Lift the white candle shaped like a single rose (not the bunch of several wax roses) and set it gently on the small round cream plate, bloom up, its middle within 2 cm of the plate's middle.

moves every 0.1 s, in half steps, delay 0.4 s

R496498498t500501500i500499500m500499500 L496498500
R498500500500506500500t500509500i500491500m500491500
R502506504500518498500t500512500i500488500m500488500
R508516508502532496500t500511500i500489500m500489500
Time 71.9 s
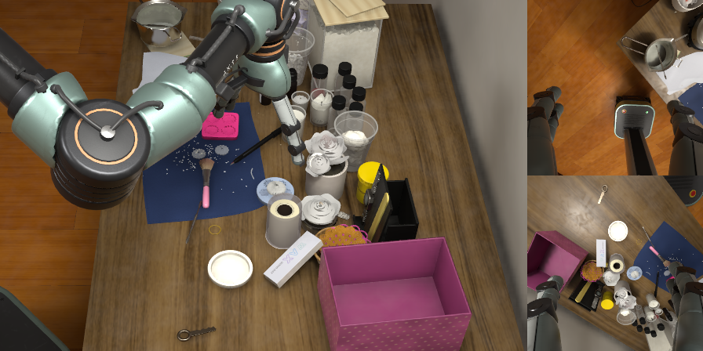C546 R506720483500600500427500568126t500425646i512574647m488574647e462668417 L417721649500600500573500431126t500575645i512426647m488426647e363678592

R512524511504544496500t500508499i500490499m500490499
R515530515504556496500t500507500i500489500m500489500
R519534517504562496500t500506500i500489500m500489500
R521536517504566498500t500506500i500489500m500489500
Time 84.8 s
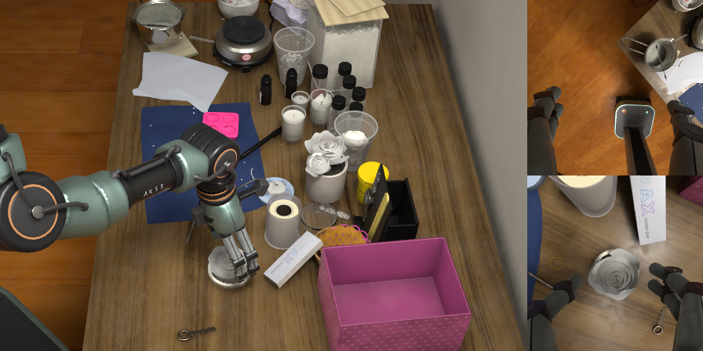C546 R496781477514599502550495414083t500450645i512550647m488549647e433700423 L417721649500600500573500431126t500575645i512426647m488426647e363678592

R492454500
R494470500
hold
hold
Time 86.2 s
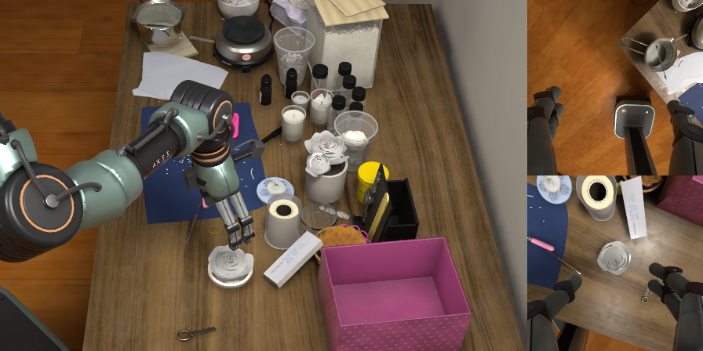C546 R493763477513599502550495414083t500450645i512550647m488549647e440688413 L417721649500600500573500431126t500575645i512426647m488426647e363678592

done
